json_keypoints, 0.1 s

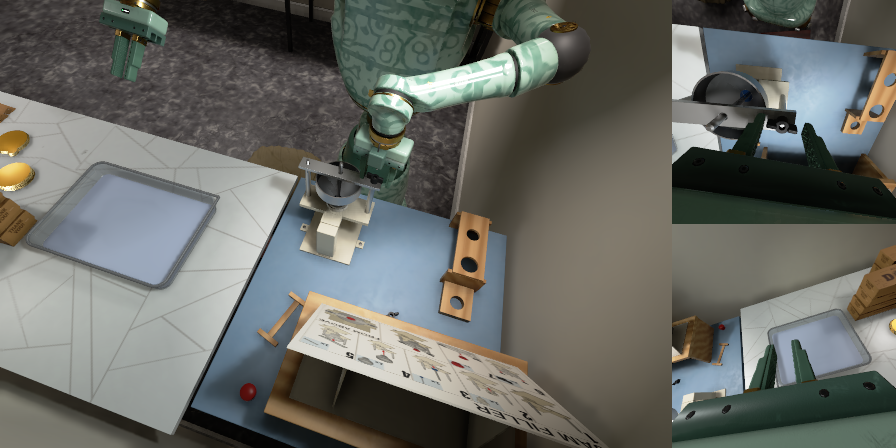R 617 -409 434, 76 3 -65, 3 -100 -1, 22. L 512 118 277, 0 1 -100, 3 100 1, 52. Base. Camera 1012 208 875, -49 -17 -85, -41 91 5
{"right": {"points": [525.5, -412.1, 511.6, 616.5, -388.1, 434.2, 617.6, -430.1, 433.9]}, "left": {"points": [511.1, 116.9, 396.9, 512.6, 153.7, 277.2, 510.8, 82.1, 276.6]}, "base": [0.0, 0.0, 0.000]}

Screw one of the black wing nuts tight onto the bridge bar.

{"right": {"points": [525.6, -412.0, 511.6, 616.6, -388.0, 434.2, 617.7, -430.0, 433.9]}, "left": {"points": [510.9, 117.3, 396.4, 511.8, 134.1, 276.5, 511.0, 102.5, 276.3]}}
